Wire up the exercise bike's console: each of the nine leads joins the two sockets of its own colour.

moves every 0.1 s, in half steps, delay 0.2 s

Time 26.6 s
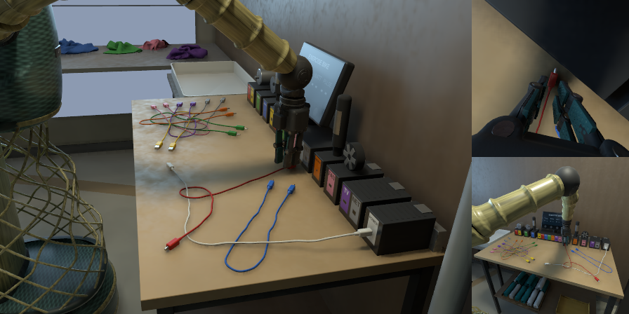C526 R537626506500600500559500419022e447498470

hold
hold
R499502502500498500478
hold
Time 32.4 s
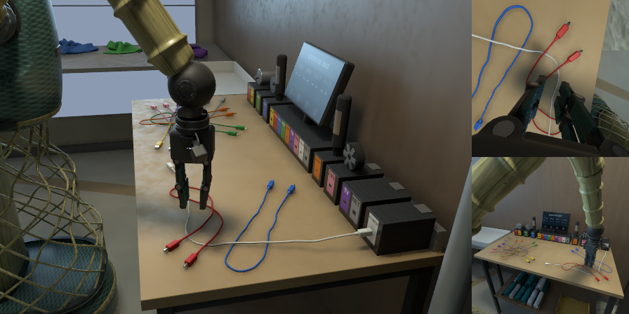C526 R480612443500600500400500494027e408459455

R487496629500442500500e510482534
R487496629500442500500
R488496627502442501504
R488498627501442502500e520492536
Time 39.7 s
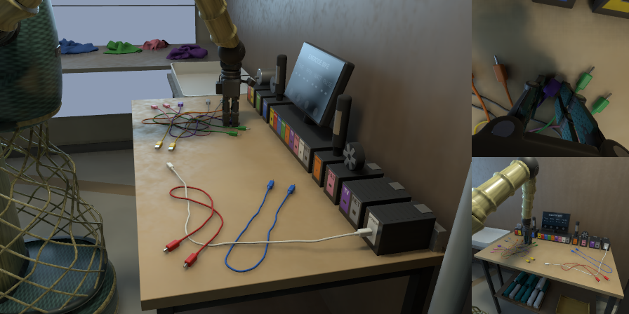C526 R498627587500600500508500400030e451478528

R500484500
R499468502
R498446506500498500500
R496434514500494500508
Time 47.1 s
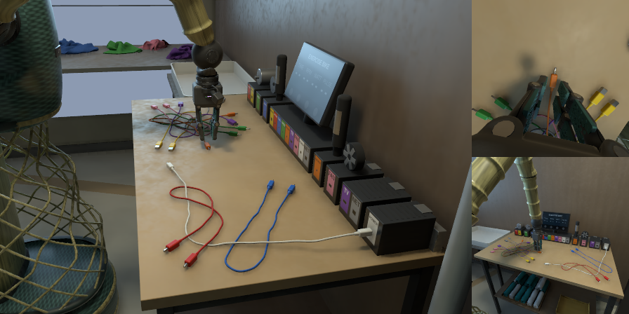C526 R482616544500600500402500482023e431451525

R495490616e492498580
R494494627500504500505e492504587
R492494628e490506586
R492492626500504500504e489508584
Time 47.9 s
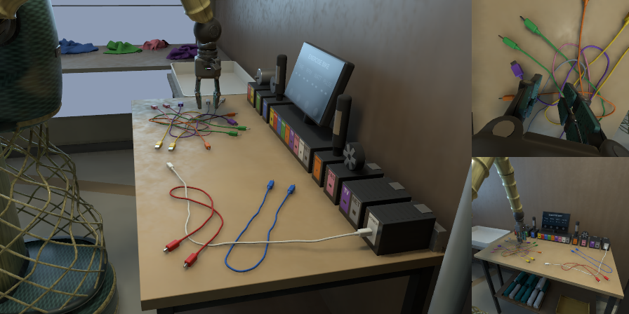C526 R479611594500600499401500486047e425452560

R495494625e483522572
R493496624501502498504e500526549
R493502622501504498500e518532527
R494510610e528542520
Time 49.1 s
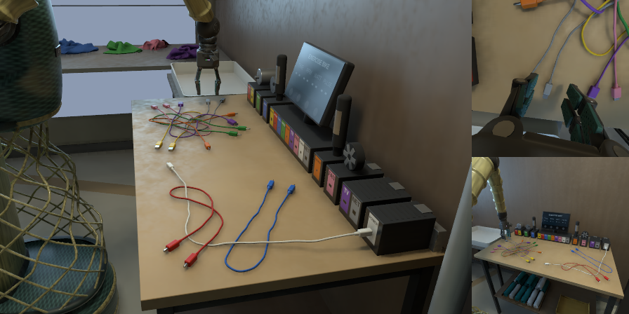C526 R477616641500600500401500490055e430467579

R503524495500502500471
R503538495
R505546497
R503538497
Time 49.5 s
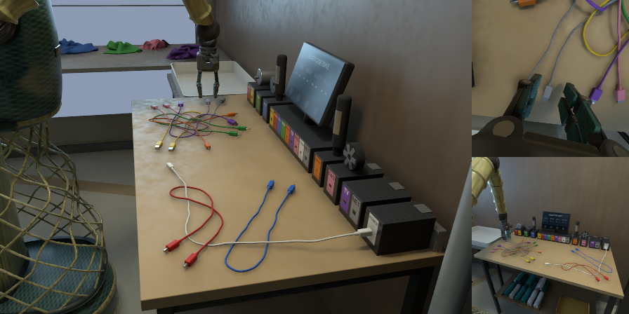C526 R478621640500600500400500491026e431470581

R501522498e510514501
R500508500
hold
hold
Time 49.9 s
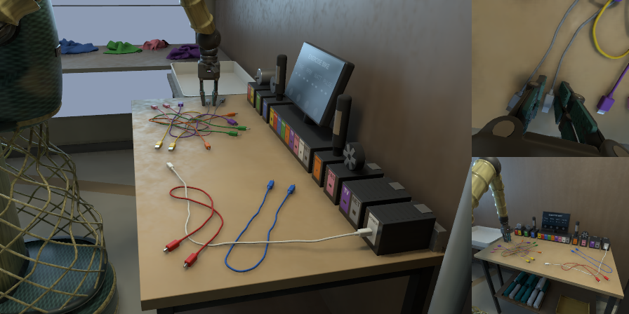C526 R478627639500600500400500491026e434474582

R500500500500500500474
hold
hold
hold
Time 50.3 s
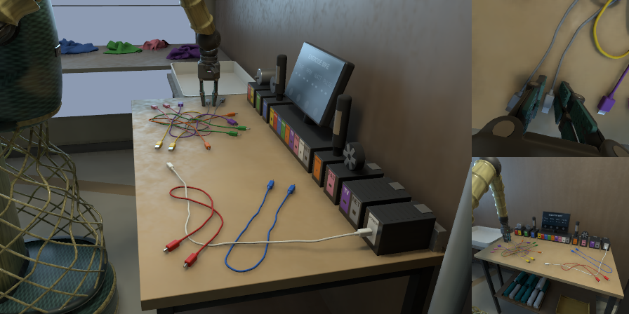C526 R478627639500600500400500491015e434474582

hold
hold
R499488496500496500500
R500478492500488500500
R501476488500464500500
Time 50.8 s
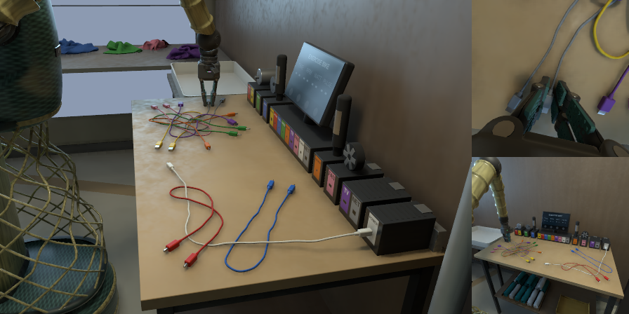C526 R478627639500600500400500490015e433474582

R500482484500440500500
R501486482500424500500e531502438
R500490484502416501500
R502494484502414501500
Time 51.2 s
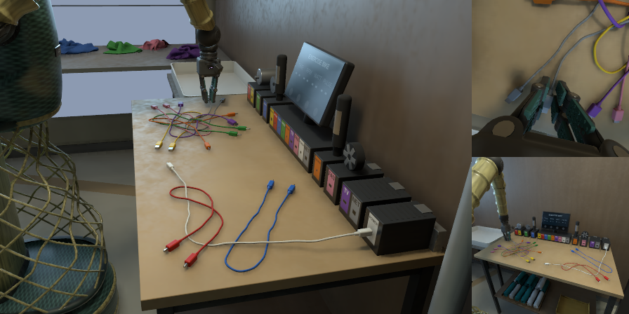C526 R478622636500600500412500452015e437472572

R502494484500414500500e534516441
R502496486500414500500e536522441
R502498484500416500500e534524441
R502500484500416500500e531526444
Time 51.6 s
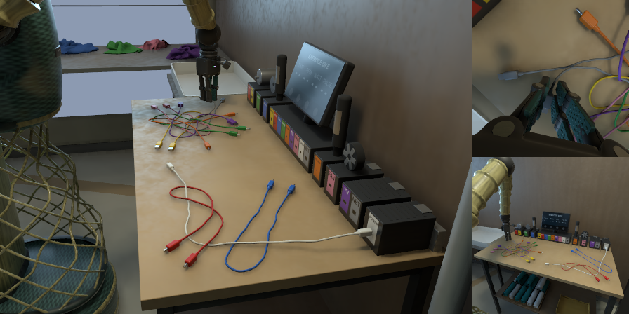C526 R478621633500600500453500412015e445475559

R500500484500414500500e531530446
R502500486500414500500e529530445
R502504484500414500500e526530449
R503506482500414500500e525534451
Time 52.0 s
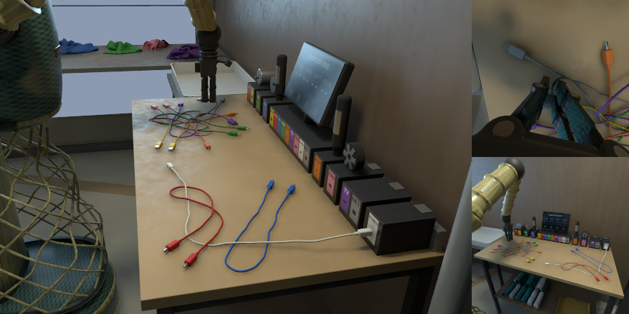C526 R478621630500600500515500401015e451481547

R501508482500418500500e523534452
R501514482500432500500
R501520480500448500500
R502520484500468500500
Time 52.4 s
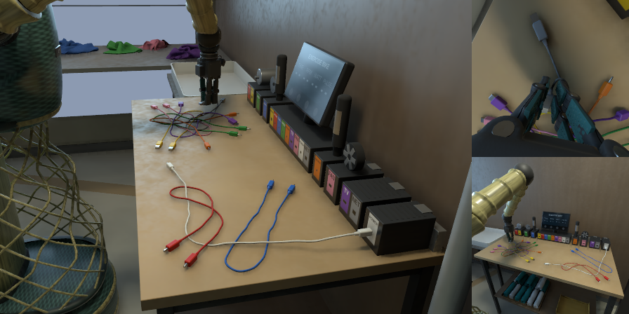C526 R479622626500600500570500428015e456488537

R501518490500486500511
R499510496500496500500
hold
hold
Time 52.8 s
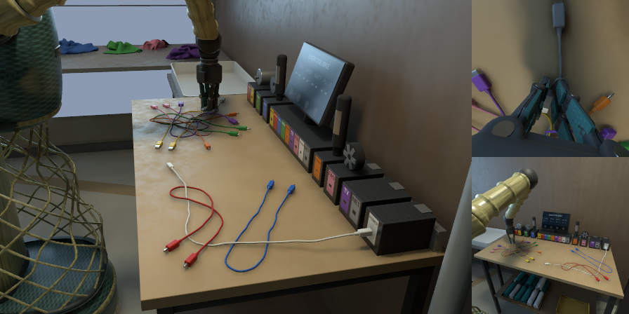C526 R479626623500600500583500444021e457491535

R500502500
hold
hold
hold
R500486500
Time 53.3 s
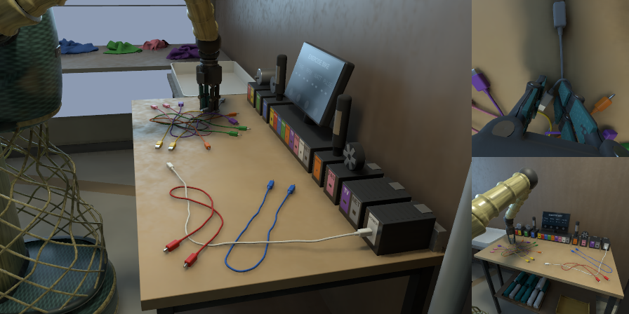C526 R479626623500600500583500444026e457491535

R500470500e495486486
R496448499500504500500e489472479
R488438497500512500509e482460481
R471450491500532500500
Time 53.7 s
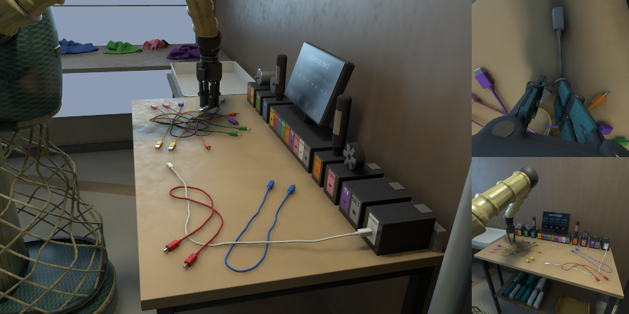C526 R479620623500600500582500443026e456488532

R452474486499552502518
R439492482499564502500e466442520
R437500481498564499500e464444528
R449508483498548499500
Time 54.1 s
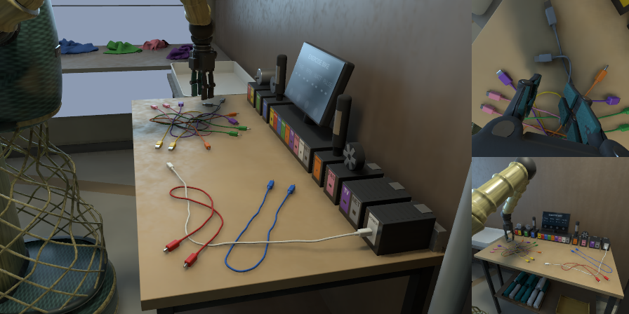C526 R469613620500600500558500419044e449476534

R462514488500528500500
R479512493499512502500
R491506496499504502503
R498502499
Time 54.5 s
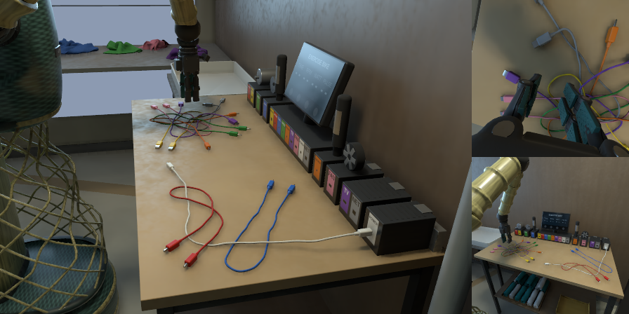C526 R461616617500600500536500407044e445469538

hold
hold
hold
hold
R497498505500482500500
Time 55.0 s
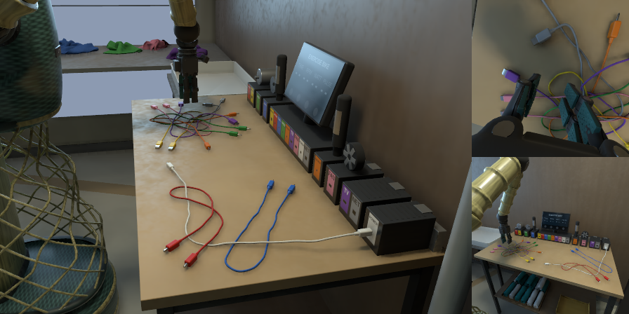C526 R461616617500600500536500407047e445470538

R493496513500464500503
R488496522500442500500e518524486
R484494529500422500503e523534483
R482494528500412500500e525538484
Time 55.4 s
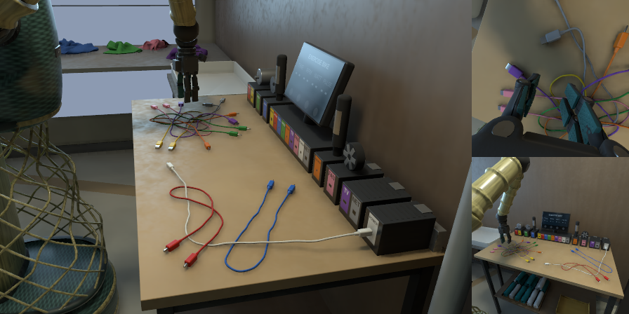C526 R459615620500600500558500419050e447472537

R482492530500412500503e522534487
R481494532500412500500e520534493
R481496532502416501500e519534499
R481504532502432501500e516530508
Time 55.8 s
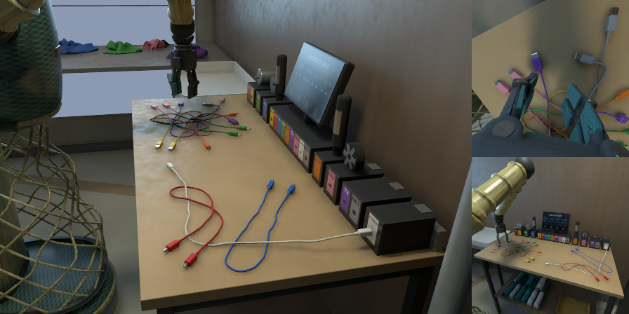C526 R455614626500600499596500472055e452480535

R482512528500452500500e512526518
R486512521500474500500
R493508511
hold
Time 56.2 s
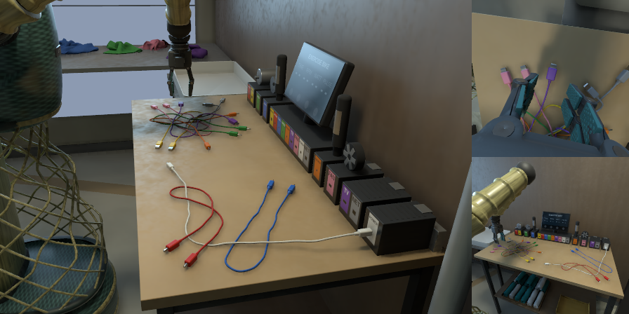C526 R452616632500600500599500510055e454486537

R500500500
hold
hold
hold
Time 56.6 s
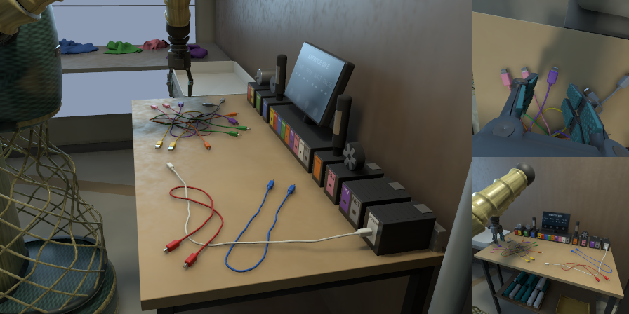C526 R452616633500600500600500510055e455486538

hold
R500512500500498500477
R499528502500498500476
R499542502500498500500
R499548504500498500496e512528518
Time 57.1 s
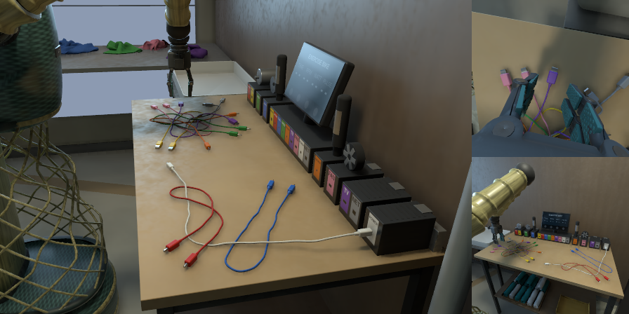C526 R452618632500600500599500511045e455487539

R498540501e511526513
R498524499
R500510500
hold
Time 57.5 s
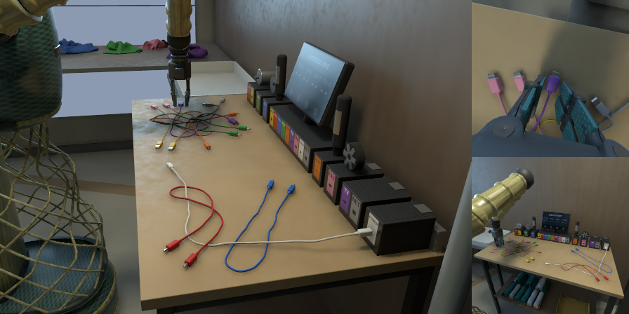C526 R452627633500600500599500512030e457492542

hold
R500500500500500500470
hold
hold
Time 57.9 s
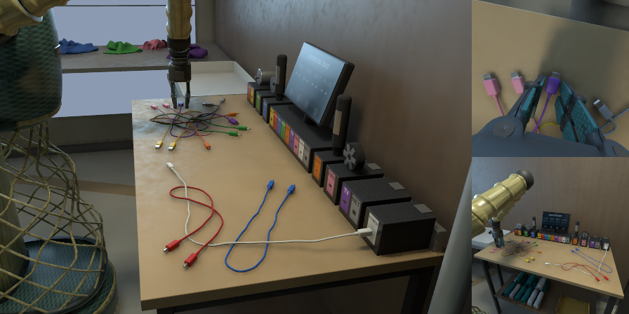C526 R452627633500600500599500512030e457492542

hold
hold
hold
R498484499
R495466495500496500500
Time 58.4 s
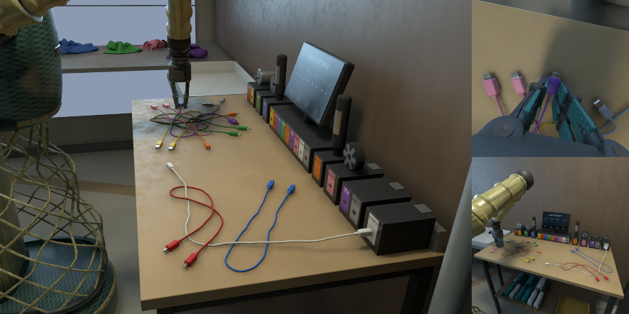C526 R452627633500600500599500512019e457492542

R486446484500482500500e491470465
R478434474500466500500e491468448
R475440469500444500500e494478443
R472456466500424500500e498492444
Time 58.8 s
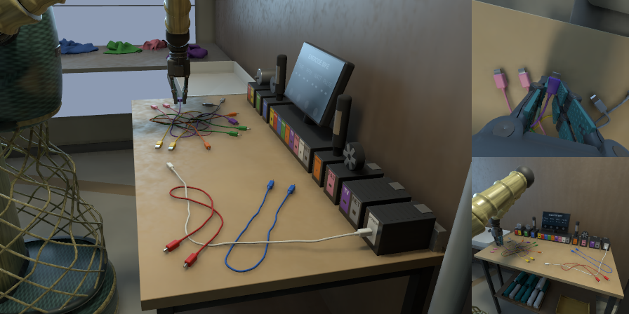C526 R450619631500600500598500521019e455486535

R472474466499414502500e503506447
R474484466499414502500e506512452
R471492468500414500500e507516458
R472500466498414499500e508520463
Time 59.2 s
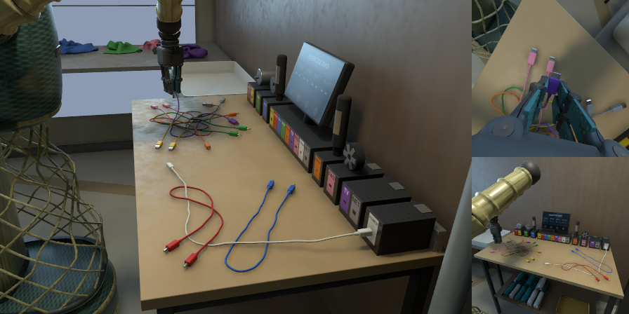C526 R444610623500600500571500570019e455486524

R472506466498414499500e507520465
R470514465500414500500e507522467
R469530461500418500500e509526471
R467544460499426502500e511530480
